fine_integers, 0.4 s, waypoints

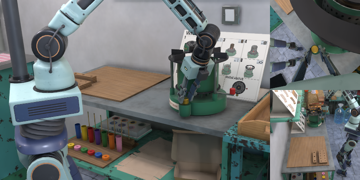R 505 -16 950, -7 47 -88, 99 15 0, 31. Base. Camera -42 -1182 1408, 27 91 -31, 95 -30 -5
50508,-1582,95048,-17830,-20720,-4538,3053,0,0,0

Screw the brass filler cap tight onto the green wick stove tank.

50453,-1497,95047,-19781,-19183,-5023,2728,-26,29,1
